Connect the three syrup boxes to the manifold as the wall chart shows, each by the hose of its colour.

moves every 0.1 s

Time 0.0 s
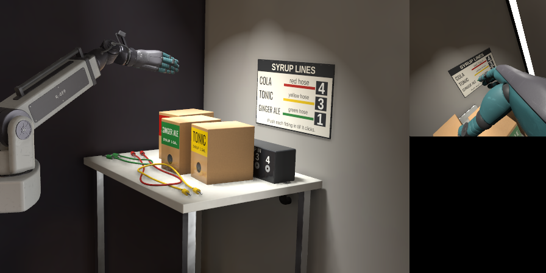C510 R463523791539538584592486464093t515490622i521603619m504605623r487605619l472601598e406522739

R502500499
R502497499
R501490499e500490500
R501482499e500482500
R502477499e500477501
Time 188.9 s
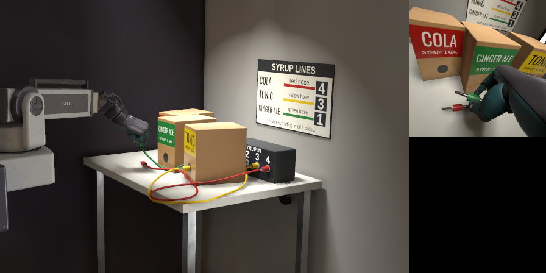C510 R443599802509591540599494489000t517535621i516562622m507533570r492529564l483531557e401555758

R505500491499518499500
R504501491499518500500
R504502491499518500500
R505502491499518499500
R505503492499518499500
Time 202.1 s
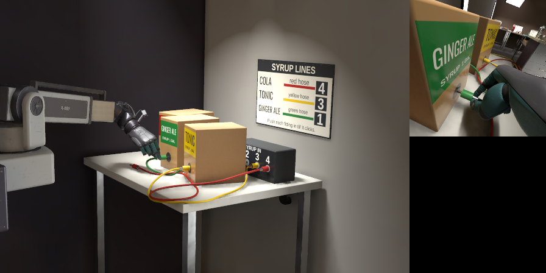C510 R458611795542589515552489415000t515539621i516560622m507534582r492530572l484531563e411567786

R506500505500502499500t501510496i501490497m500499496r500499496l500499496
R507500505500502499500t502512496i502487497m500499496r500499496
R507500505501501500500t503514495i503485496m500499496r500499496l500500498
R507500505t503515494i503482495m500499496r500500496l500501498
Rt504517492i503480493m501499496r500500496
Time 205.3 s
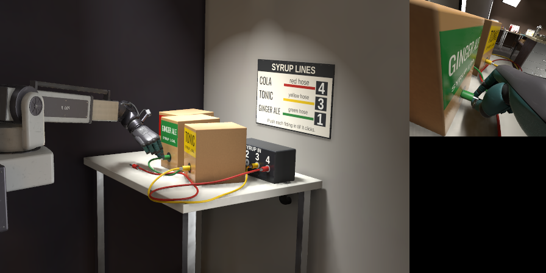C510 R462610797543589514549489414000t513541622i516559622m507533570r492528564l483531556e414567789

R499502497500497500500
R498501496
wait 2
Rt503521490l500500501
R499501498t502514493i502486495m500500503r499501502l500500502
Rt501498498i500499500m500501506r499501506l500500509
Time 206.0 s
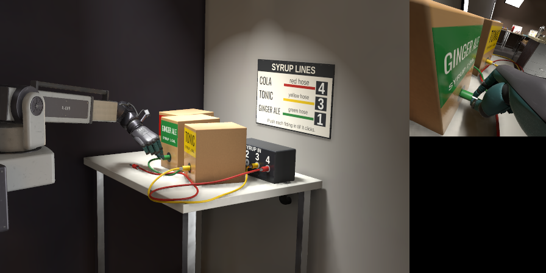C510 R461611796543589515552489415000t515540622i517559622m507533571r492529564l483531557e413567787

Rt500488500i498509501m499503514r499502512l499501512
Rt499486500i498510501m499503512l499501510
Ri499509501m500503509r500502506
Rt500495500i500503500m500501503l500501503
Rm500501502l501501502
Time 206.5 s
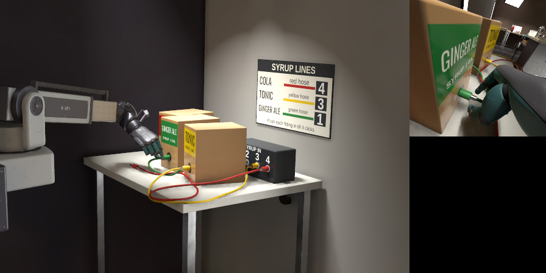C510 R461611796543589515552489415012t514526622i515569623m506536586r491531577l482532569e413568787

Rt501500500m500500501
Rl500500501
R501499499l500500501
R500498499
R499496499
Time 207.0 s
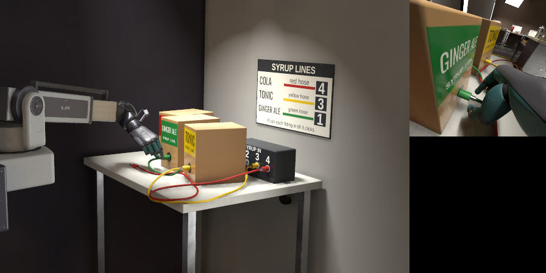C510 R460610796543589515551489415011t515526622i515568623m506536587r492532578l482532570e413567787

R499492500500499500500
R499488500500497501500
R499487501501494501500
R498488501501491501500
R497490501501486501500
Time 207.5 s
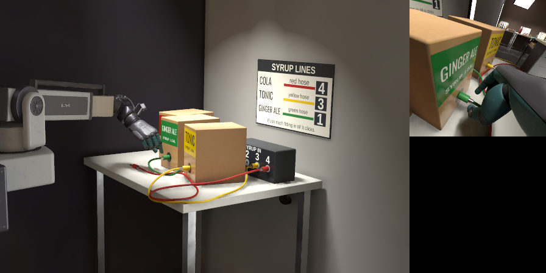C510 R459604796540590520561490421011t515526622i515568623m506536587r492532578l482532570e411562784

R497492501502484501500
R497493501502483502500
R497495502501482502500
R497496502501482502500
R497497502501482502500
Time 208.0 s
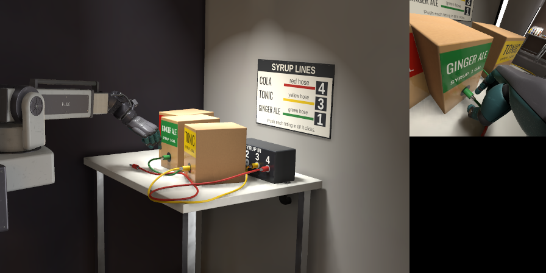C510 R456601798528590533584494446011t515526622i515568623m506536587r492532578l482532570e407558772

R497498502502482502500
R497498502502482502500
R497498502501483502500
R497499502501483502500
R497500502501482502500
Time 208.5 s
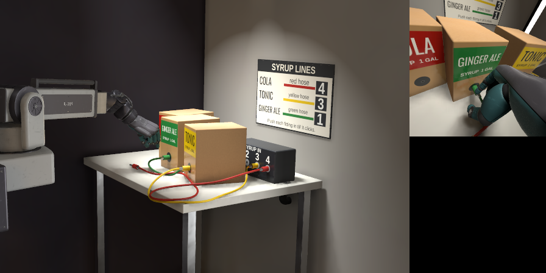C510 R453600800513590541596498474011t515526622i515568623m506536587r492532578l482532570e408556761

R497501502500482503500
R497502502500482503500
R496502502500482502500
R495502502500482502500
R496503501501483502500
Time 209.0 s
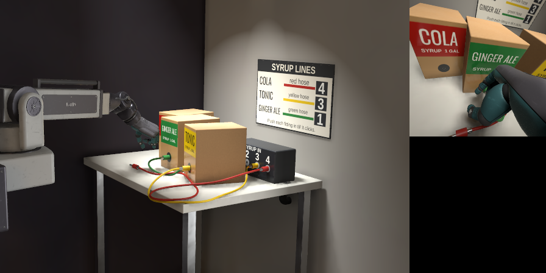C510 R449601801494591542599502511011t515526622i515568623m506536587r492532578l482532570e413555753

R495505501501482502500
R495506500500482502500
R494507499500482502500
R493509498500483501500
R492511496500482501500
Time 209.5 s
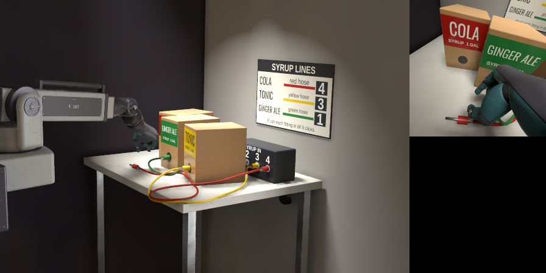C510 R445606801478591536590504544011t515526622i515568623m506536587r492532578l482532570e418558747

R491514494501482501500
R491515492501484501500
R491515492501486500500
R493511494501490500500
R496508496500494501500
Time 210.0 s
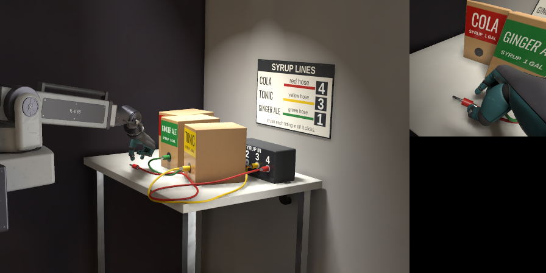C510 R440612798470590532577503564011t515526622i515568623m506536587r492532578l482532570e421564741

R499504498500497501500
hold
R501500499
hold
R501501500
R500503502
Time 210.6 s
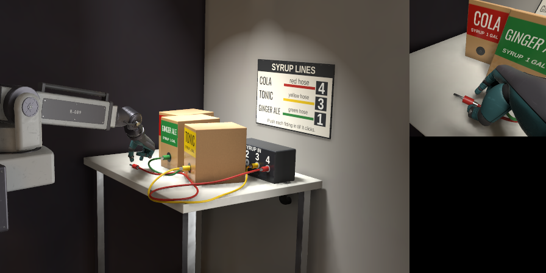C510 R439614797469590531575503566011t515526622i515568623m506536587r492532578l482532570e421565741

R498506504500501500500
R498510505500502499500
R498513505500503499500
R498514503
R500512501
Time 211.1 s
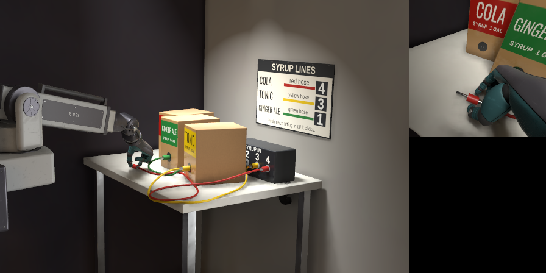C510 R437620799471590532577503564011t515526622i515568623m506536587r492532578l482532570e419570743

R501509500
R501505500
R501503500l500501501
Rt500502500
Rt501510498i501492499m500499498r500499497l501500499
Rt501518495i502484497m500498496r500499496l501499496
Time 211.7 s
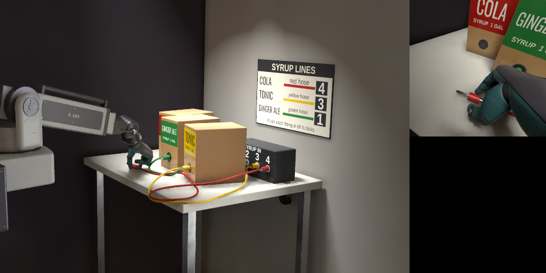C510 R437621799471590532577502564008t516529621i516567623m506536586r492532578l482532570e419572743

Rt502520493i503480495m500498496r500499496l502499496
Rt501514495i502486496m500498496r500499496l502499496
Rt501515494i502484495m500498496r500499496l502500496
R501498500t501513495i502486496m500499496r500499496l501499496
R501495500t501516494i502484495m500499496r500499496l501499496
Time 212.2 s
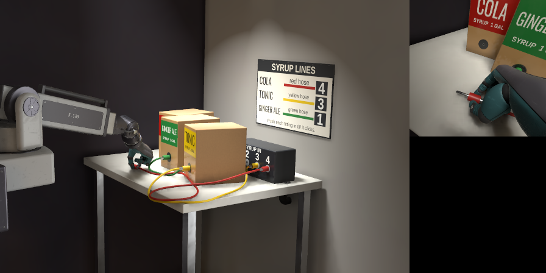C510 R437621799471590532577503564000t516535620i516562622m506533580r492530572l484531563e419571743

R501491500t501510497i502490498m500499496r500499496l500499496
R501487500t500505498i501495499m500499496r500499496
R502485500i501494499m500499496r500499496l500500498
R501486500m500499496r500500496l500501498
R501490500t501507498m500500496r500500496
